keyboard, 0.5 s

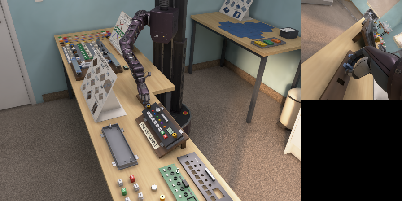R -34 919 1383, -1 100 0, 40 0 -92, 19, tips 13 23 104, 20 55 106, 5 55 106, -8 33 55, -18 32 50. Base. Camera 1707, 0 55 83, 100 0 0

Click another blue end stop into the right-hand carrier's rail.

> x15 thumb 0 8 0 index 0 -10 0 middle 0 -9 0
